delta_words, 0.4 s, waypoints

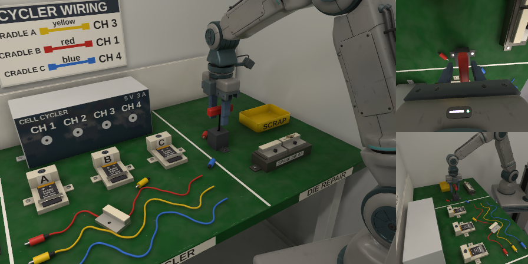R 51 397 821, -3 100 -1, 54 1 -84, 44. Camera 489, -1 47 88, 100 2 0

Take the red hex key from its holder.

R down 23 tipaway 0 close 40
